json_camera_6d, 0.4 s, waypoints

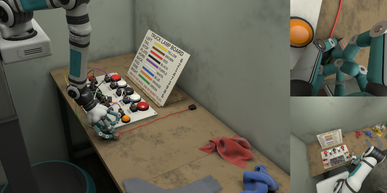R -149 163 1350, 56 77 29, -7 40 -91, 15, tips 0 -20 151, 25 -10 108, -4 -5 134, -7 19 145, 20 6 93. Base. Camera 894, 1 -84 -54
{"arm": {"position": [-0.149, 0.163, 1.350], "rotation": [0.822, -0.495, -0.281, -0.074, 0.397, -0.915], "gripper": 0.015, "thumb": [0.000, -0.020, 0.151], "index": [0.025, -0.010, 0.108], "middle": [-0.004, -0.005, 0.134], "ring": [-0.007, 0.019, 0.145], "little": [0.020, 0.006, 0.093]}, "base": [0.000, 0.000, 0.000]}

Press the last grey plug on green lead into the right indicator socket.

{"arm": {"position": [-0.149, 0.163, 1.350], "rotation": [0.824, -0.492, -0.279, -0.072, 0.398, -0.915], "gripper": 0.000, "thumb": [0.000, 0.003, 0.139], "index": [0.025, -0.010, 0.108], "middle": [-0.004, -0.005, 0.134], "ring": [0.000, -0.002, 0.132], "little": [0.019, 0.007, 0.094]}, "base": [0.000, 0.000, 0.000]}
